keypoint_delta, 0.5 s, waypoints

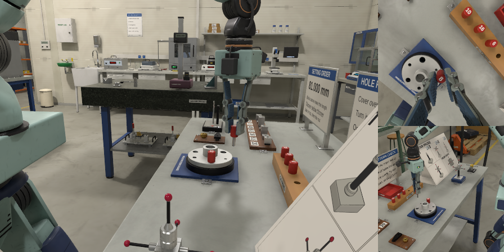R 118 171 638, 2 100 0, 79 -1 -61, 18. Base. Camera 301, 0 26 96, 100 -2 0

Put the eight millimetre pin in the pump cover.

R451524574511499489483500511 B500500500
